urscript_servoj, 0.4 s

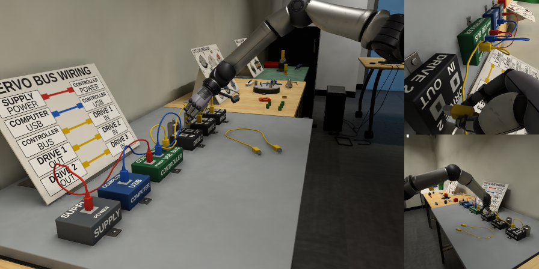R joints 123 51 -2 71 -132 30 22, 569 -449 901, 48 -31 -82, 56 83 1, 1, tips 9 29 105, 14 49 106, 6 37 53, -8 36 47. Torso joints 794. Base. Camera 735 638 1209, -18 -93 -31, -98 19 0
servoj([2.1441, 0.8871, -0.0287, 1.2326, -2.2986, 0.5285, 0.3774])
rq_move(250)
set_thumb([0.009, 0.029, 0.105])
set_index([0.014, 0.049, 0.106])
set_middle([0.006, 0.037, 0.053])
set_ring([-0.008, 0.036, 0.047])
set_torso([0.794])
set_base([0.000, 0.000, 0.0000])

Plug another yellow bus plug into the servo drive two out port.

servoj([2.1713, 0.8780, -0.0511, 1.2434, -2.3021, 0.5326, 0.3908])
rq_move(255)
set_thumb([0.014, 0.043, 0.101])
set_index([0.016, 0.035, 0.101])
